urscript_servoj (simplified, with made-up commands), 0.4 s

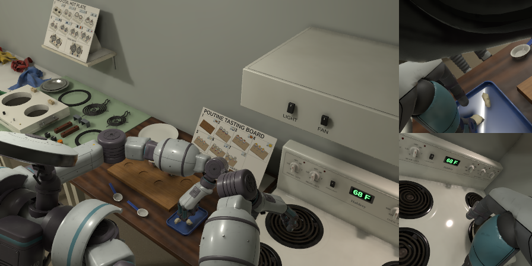R joints 109 122 -55 131 -100 92 -121, 341 -639 327, -1 0 -100, 63 -78 0, 119, tips 21 -14 152, 30 130 154, 6 130 155. L joints 110 -13 -92 72 117 -108 -110, 504 -286 61, 4 9 -99, 92 -38 0, 12, tips 22 -35 153, 23 -81 155, 9 -54 93. Torso joints 453. Camera -456 -780 1248, 74 34 -58, 41 -91 -1
right: servoj([1.9055, 2.1254, -0.9583, 2.2940, -1.7508, 1.6043, -2.1063])
right: rq_move(0)
right: set_thumb([0.021, -0.014, 0.152])
right: set_index([0.030, 0.130, 0.154])
right: set_middle([0.006, 0.130, 0.155])
left: servoj([1.9259, -0.2331, -1.6023, 1.2556, 2.0348, -1.8914, -1.9266])
left: rq_move(228)
left: set_thumb([0.022, -0.035, 0.153])
left: set_index([0.023, -0.081, 0.155])
left: set_middle([0.009, -0.054, 0.093])
set_torso([0.453])

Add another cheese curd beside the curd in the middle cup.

left: servoj([1.9124, -0.2360, -1.6117, 1.2499, 2.0178, -1.8848, -1.9307])
left: rq_move(231)
left: set_thumb([0.021, -0.036, 0.153])
left: set_index([0.023, -0.080, 0.155])
